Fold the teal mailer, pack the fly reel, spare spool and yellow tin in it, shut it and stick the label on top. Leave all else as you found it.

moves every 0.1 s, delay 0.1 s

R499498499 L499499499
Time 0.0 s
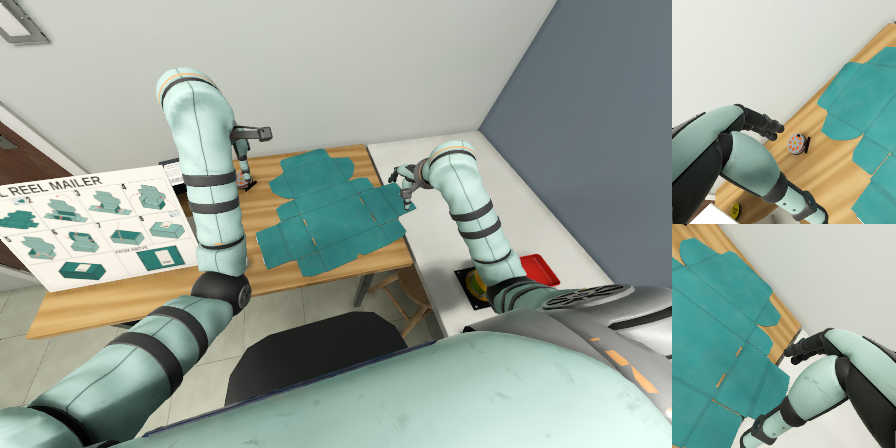C558 R545616348500600500475500597080t513490603i518589604m503590605e589612277 L452588347500600500525500403081t513510603i518411604m503411605e451600277 E485554

Lm500501500
Li498500500m500516499
L500498498i497500500m500537488
Li496500500m501548468
Li497500500m502537463
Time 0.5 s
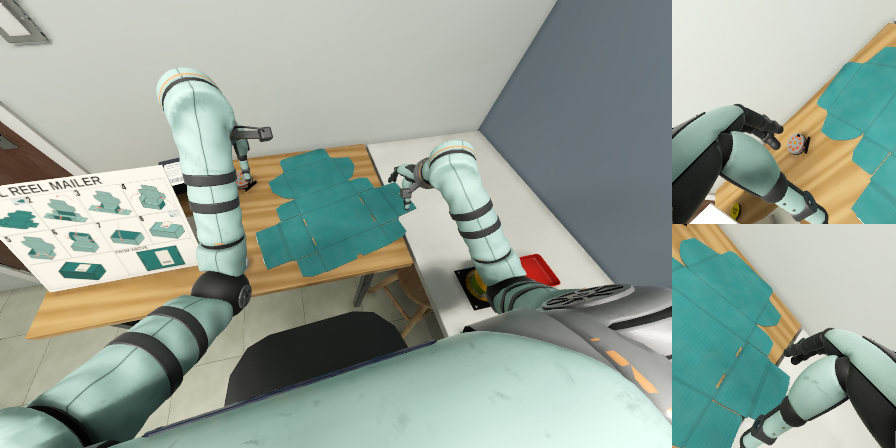C558 R544616348500600500475500597080t513490603i518589604m503590605e589612277 L452588346500600500525500403074t513510603i516411604m503436600e451600277 E485554

Li498500500m502518471
Lm501505487
Lm500502494
Lm500500496
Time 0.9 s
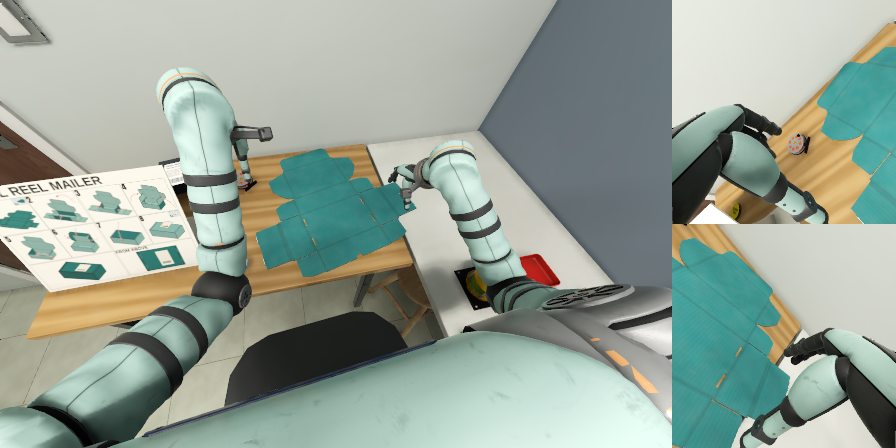C558 R544616348500600500475500597080t513490603i518589604m503590605e589612277 L452588346500600500525500403061t513511603i513411604m505463566e451600277 E485554

Rm500499500
Ri498500500m500484499
Ri496500500m500463488 Lm500500499
Ri496500500m501452468
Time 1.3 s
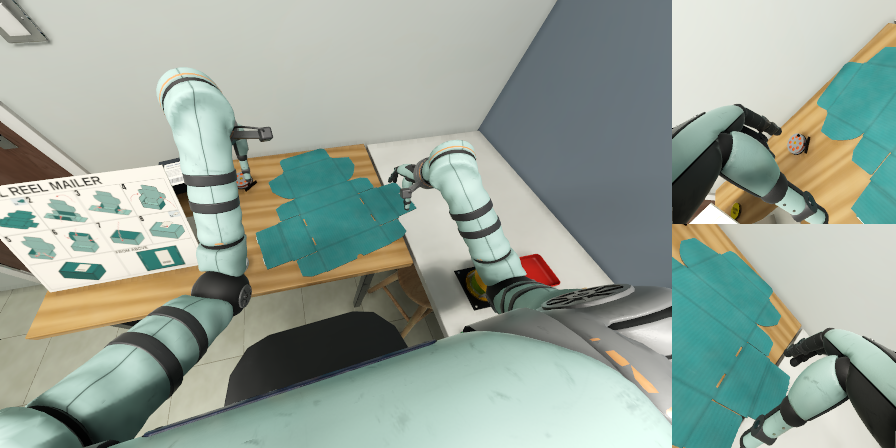C558 R544616348500600500475500597080t513490603i517589604m503581605e589612277 L452588346500600500525500403061t513511603i513411604m505463563e451600277 E485554

Ri497500500m502462463
Rm502482471
hold
Rm500498494
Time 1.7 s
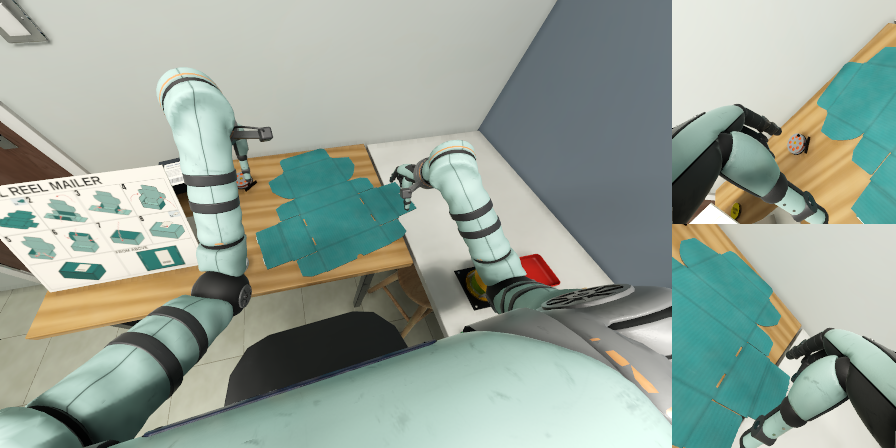C558 R544616348500600500475500597060t513490603i513589604m505537568e589612277 L452588346500600500525500403061t513511603i513411604m505463562e451600277 E485554

Rm500500496 Li500501500
R495494504504501497500t500501500i500499500 L501500503502499501500t500494501i500506501
R488486514510503492500t500509502i500492502m500500498 L504503511504497504500t500491499i499510497e478500503
R482479525517505488500t500502501i500498501m500500499 L506508518507496506500t500489495i500514490e462499505
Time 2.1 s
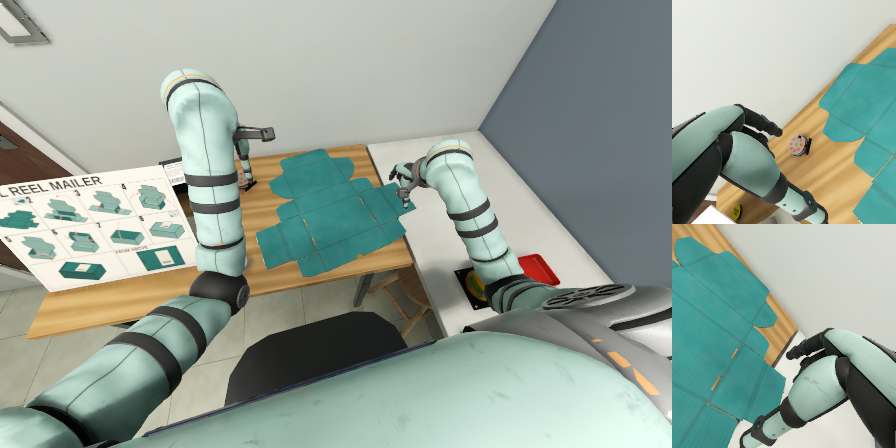C558 R543615350504600504477497597059t513490603i513588604m505537563e588612279 L453588348498600502526502403056t513508604i513415605m505463562e450600277 E485554

R478475534524506486500t500502501i500499501 L506513524510496507500t500487489i500514487e455495506
R479471536529504487500 L504517527512498507500t500488488i500511490e454491506
R482468534532501489500i499499500 L502519527513500507500t500489491i500503495e455486505
R484467531533497493500 L501519525514502507500t500496495i500503498e463486504
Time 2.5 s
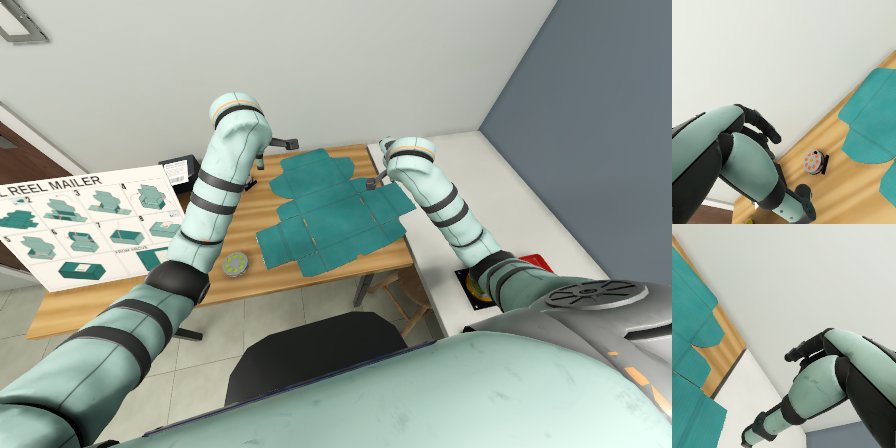C558 R536603366524589538480466592055t513493604i513585605m505537562e583609289 L455595360486598516529520406032t513492594i513432592m505463562e433597280 E485554

R484467528533493495500e518478515 L499517523515504507500t500497498e473489501
R483471524530488496500e521476513 L499516522514506507500t500498499i500501500e479492499
R482475520527482496500i500503499 L498514521514509507500t500495499i500503499m500500499
R480481516522477496500 L497513519513512506500t500499500i500501500m500501500
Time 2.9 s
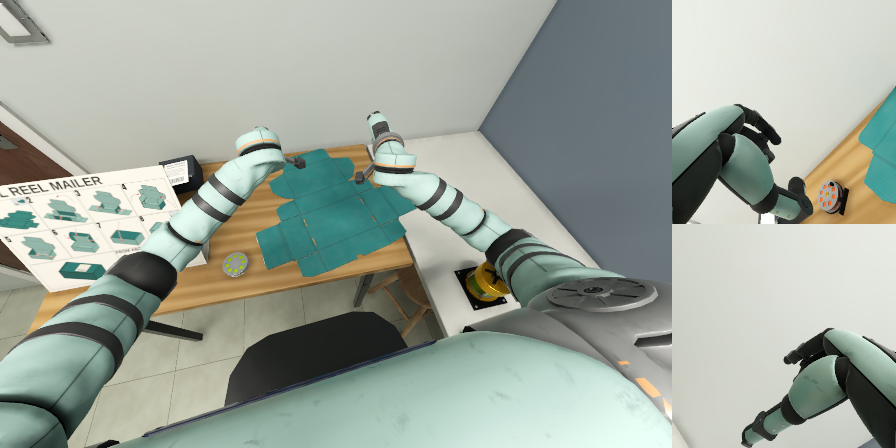C558 R528590380523560577466431564053t513494605i512582606m505537562e588600296 L455603371477590537520542411027t513488591i513434591m505463562e421593281 E485554

R477488511515474495500 L498511516512514506500t500498500i500503500m500500499
R477497506509473492500 L499509513511516506500t500501500i500500501m500500501
R478507501503472490500 L500508510509518505500
R479514496498473489500e513469511 L502507506507520505500i500499500
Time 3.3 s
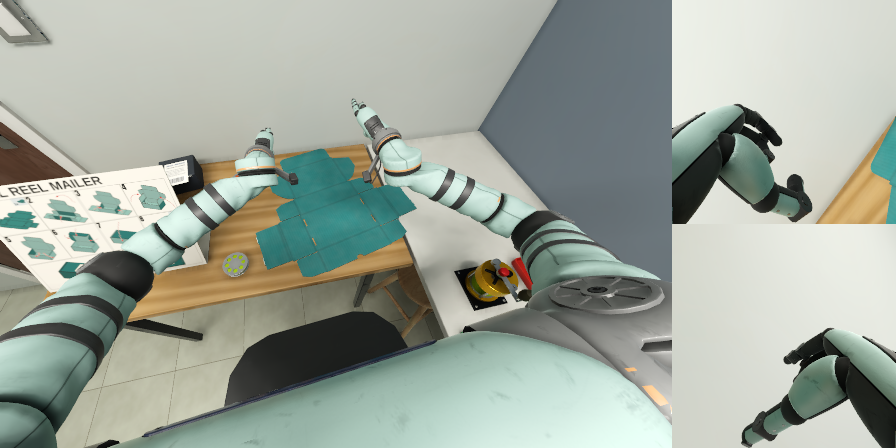C558 R518586385496542591440426531053t513494605i513582606m505537562e597590299 L455608379480580557496557418024t513486590i513436591m505463562e413590280 E485554

R480519493494475488500 L503507503506521505500
R483524490490477486500 L504507499503522506500
R486528488488478484500 L504507494500523506500e479480500
R488529486487480484500 L504507489498524505500e479475501
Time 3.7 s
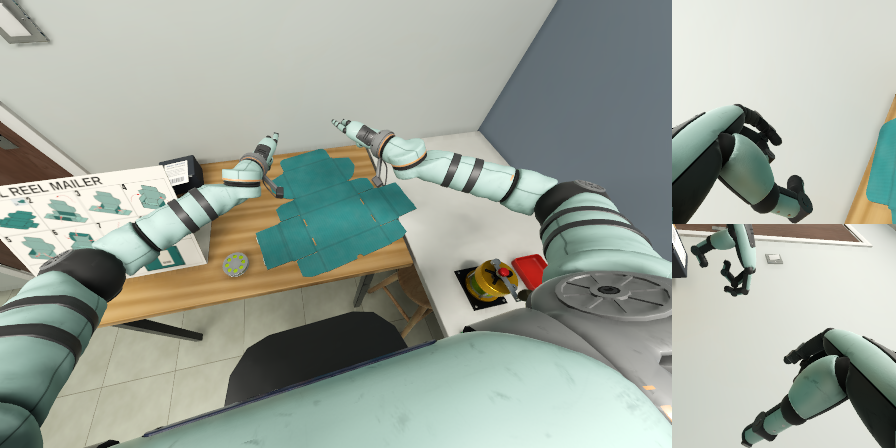C558 R509597382474554580419443512053t513494605i513582606m505537562e601577305 L457612381492574566466561428025t513487590i513435591m505463563e405585279 E485554

R491529483485482483500 L504508485496525506500
R493528481484483483500 L503507480494525506500
R496528480484484483500 L501507475491524506500
R497525478484485482500 L500507471489524507500
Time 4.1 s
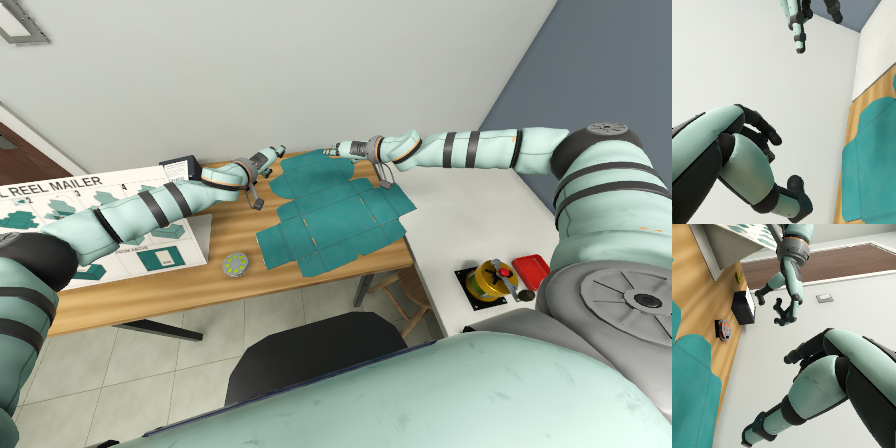C558 R505611374471576558406465498053t513494605i513582606m505537562e597557314 L459616373509579561437552442025t513487590i513435591m505463563e396574279 E485554

R498522477484486482500 L498506468488523507500
R499519475483486483500 L494504464486522508500
R499516473482487483500 L492503460484522508500
R499512471482487484500 L491502462484519508500
